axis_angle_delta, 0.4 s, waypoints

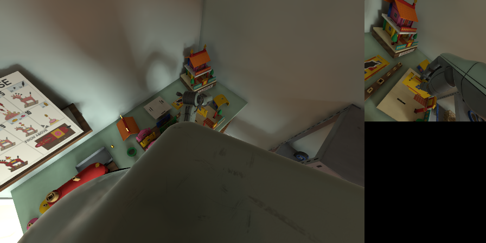R 159 -588 176, -2 -7 -100, -31 -95 7, 0, tips 20 47 148, 30 65 150, 9 64 150, -13 51 67. Base. Head -66 61. Camera 57 -60 909, 20 -44 -87, -91 -41 0

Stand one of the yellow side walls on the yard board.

position: -2.9 -7.7 -3.5; rotation: -0.04 0.10 -0.99 4.5; gripper: 0.0; thumb: 0.2 1.4 -0.5; index: -0.1 -0.6 -0.2; middle: -0.1 -0.7 -0.4; ring: 0.0 -0.1 0.1
